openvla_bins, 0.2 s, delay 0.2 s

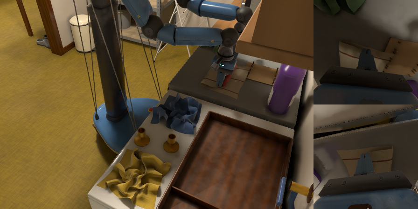R 285 -100 1182, -1 74 67, -89 -31 33, 2. L 399 -243 1342, 0 74 67, 89 31 -34, 2. Base. Camera 1610, 0 -74 -67

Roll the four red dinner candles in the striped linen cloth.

133 129 124 128 128 128 9 134 128 125 128 128 128 10 128 128 128
